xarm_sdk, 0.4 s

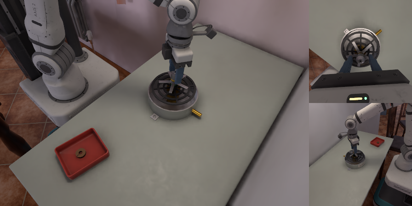R 450 208 137, 0 0 -100, 82 -57 0, 50. Camera 719 -205 604, -40 47 -79, 75 66 1
arm.set_servo_cartesian([449.6, 208.0, 137.2, 179.9, 0.1, 55.4])
arm.set_gripper_position(384)

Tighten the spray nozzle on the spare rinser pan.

arm.set_servo_cartesian([447.0, 206.6, 181.9, 179.9, 0.1, 67.6])
arm.set_gripper_position(616)
